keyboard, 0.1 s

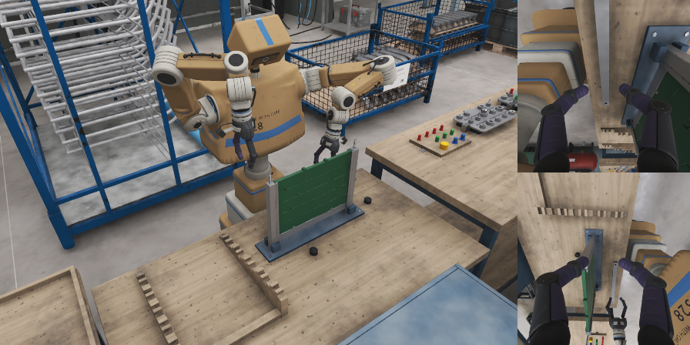R -74 652 1009, 0 100 0, -53 0 85, 45, tips 0 -31 146, 0 31 146. L 221 902 1299, -22 97 -14, 55 0 -83, 46, tips 0 32 146, 0 -31 147. Base. Camera 1779, -3 57 82, 100 5 0

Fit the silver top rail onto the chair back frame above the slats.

R> a12 s5 L> f23
